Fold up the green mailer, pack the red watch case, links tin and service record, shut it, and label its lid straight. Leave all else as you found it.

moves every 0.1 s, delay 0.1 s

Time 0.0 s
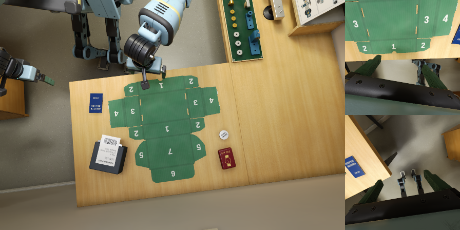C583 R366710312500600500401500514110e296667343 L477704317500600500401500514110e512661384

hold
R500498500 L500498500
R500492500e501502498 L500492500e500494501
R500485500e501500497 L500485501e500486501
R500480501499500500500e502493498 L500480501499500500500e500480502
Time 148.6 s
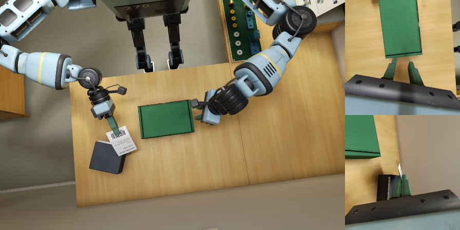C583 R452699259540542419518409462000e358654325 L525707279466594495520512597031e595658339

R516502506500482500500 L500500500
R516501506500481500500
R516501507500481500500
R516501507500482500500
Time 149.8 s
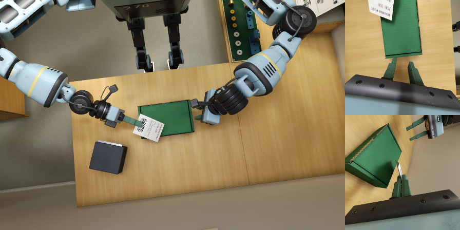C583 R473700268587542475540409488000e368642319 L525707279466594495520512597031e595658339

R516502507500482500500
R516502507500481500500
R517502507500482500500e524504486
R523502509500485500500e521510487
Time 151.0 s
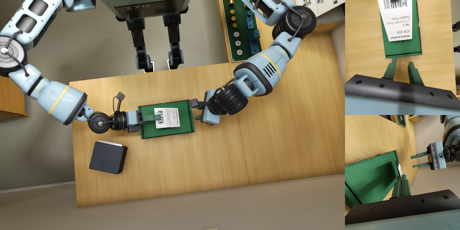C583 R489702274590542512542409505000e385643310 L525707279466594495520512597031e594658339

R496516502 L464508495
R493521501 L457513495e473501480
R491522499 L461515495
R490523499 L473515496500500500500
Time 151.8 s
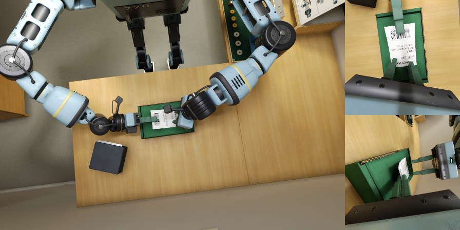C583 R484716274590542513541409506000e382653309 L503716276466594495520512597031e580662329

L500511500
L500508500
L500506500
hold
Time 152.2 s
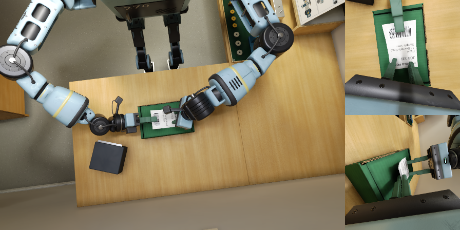C583 R484716274590542513541409505000e383653309 L503720276466594495520512597031e580663329

hold
R500500500500500500510
hold
hold
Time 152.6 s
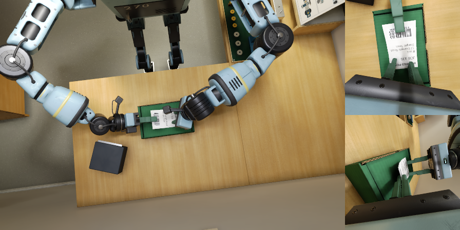C583 R484716274590542513541409506010e382653309 L503720276466594495520512597031e580663329

R499500499
R493500498
R484500497
R476500496
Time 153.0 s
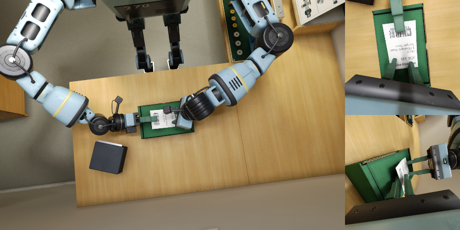C583 R482716274590542513541409505010e380653310 L503720276466594495520512597031e580663329

R474501497
R473496496e482501509 L501500500
R470487495e477500513 L501493500
R467481495e476496515 L490489499500500497500
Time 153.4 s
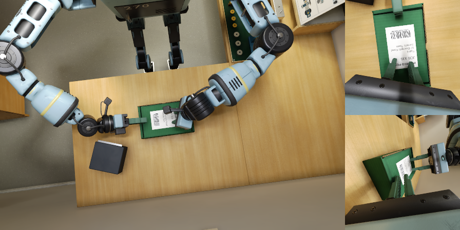C583 R469714272590542513541409505010e372653314 L503719276466594496520512597031e580663329

R466480496e478494515 L471492497501500492500
R465481496e479497515 L468500497502500491500
R465480495e480496516 L482504497501500495500
R474484496e486496512 L497508498
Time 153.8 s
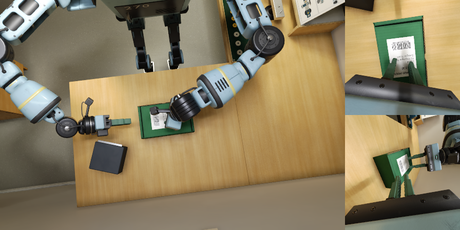C583 R455706270590542513541409505010e362651321 L493717275475597497521508597031e568659323

R490492499e495499504 L502513500
R499499500 L502512500
hold
L500501500
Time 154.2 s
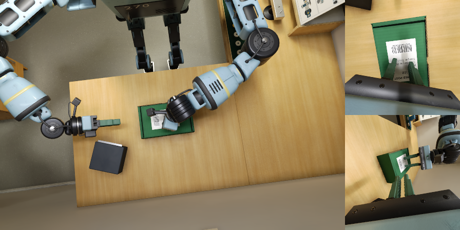C583 R451703270590542513541409506010e361651323 L494720275475597497521508597031e568661323

L500493500
L490489499500500497500
L473491497501500491500
L469499497501500490500
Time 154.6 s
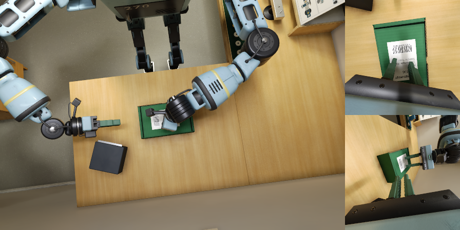C583 R451703270590542513541409505010e361651322 L491717274479598497521507598031e560658321

L482504498
L497508499
L502513500
L501512500
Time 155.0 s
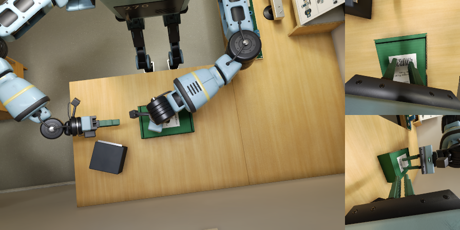C583 R451703270590542513541409505010e361651323 L484720273486599498521505598031e554659320

hold
L499506500
hold
hold
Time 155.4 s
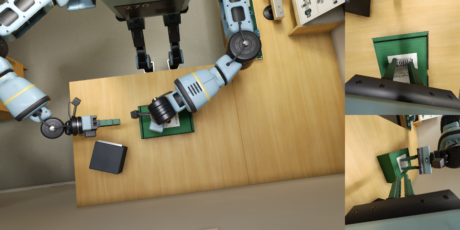C583 R451703270590542513541409505010e361651322 L484720273486599498521505598031e554659320

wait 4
R500500498
hold
hold
hold
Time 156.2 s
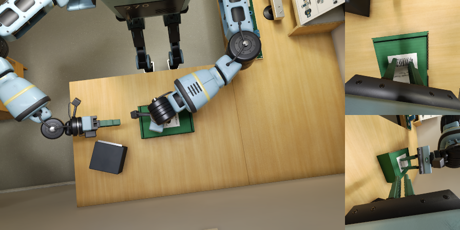C583 R451703270590542513541409505010e361651322 L484720273486599498521505598031e554659320

R488488513500500500540e484499514 L505485502500500501538
R476476526500500500540e469497530 L512465505500500503500
R471470532500500500540e467494536 L524458512499500503500
R475472530500500500537e472496535 L534467520499500503500
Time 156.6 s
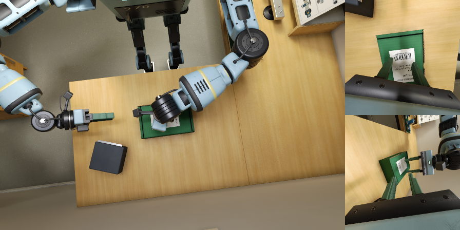C583 R442694278590542513541409506047e351650333 L490709276484599498521506598064e562653322

R485484518e483501522 L542477522500500503500
R495495505 L544481522500500503500
L544484523500500502500
L543482524500500502500
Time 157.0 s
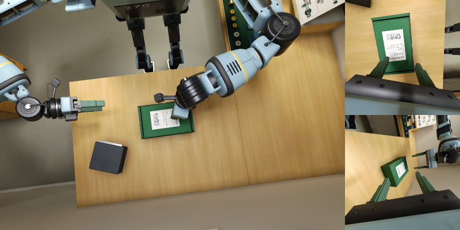C583 R439690283590542513541409505070e347650339 L508700286480598497521507598069e583650331

L543481525500501503500
L543483525500501503500e539494534
L544482524500500502500e537494537
L541483522500500502500
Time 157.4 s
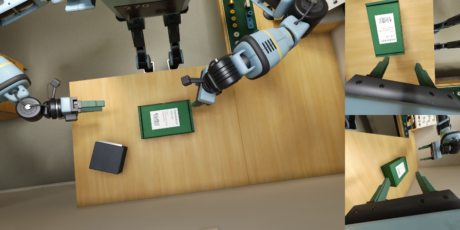C583 R439690283590542513541409505070e347650339 L529691298475597496520509597069e600648346

L525490514
L508497505
hold
hold
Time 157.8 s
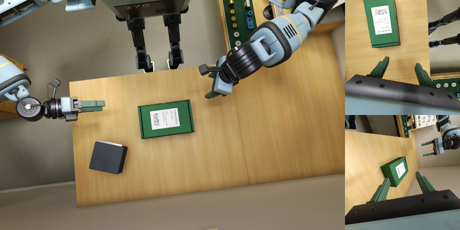C583 R438690283590542513541409505070e347650339 L533689300474597497521509597069e605648352

hold
hold
R501500501
hold
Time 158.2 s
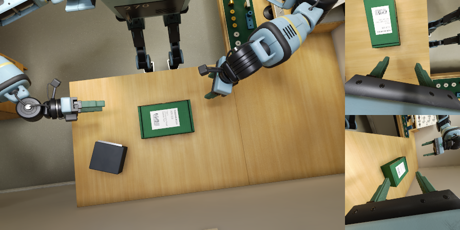C583 R439690283590542513541409505070e347650339 L533689300474597497521509597069e605648351

hold
hold
hold
hold
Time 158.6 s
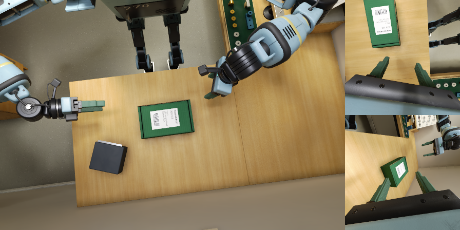C583 R439690283590542513541409505070e347650339 L533689300474597497521509597069e605648351

hold
hold
hold
hold
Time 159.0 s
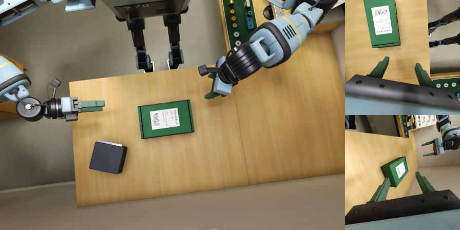C583 R439690283590542513541409505070e347650339 L533689300474597497521509597069e605648351

done
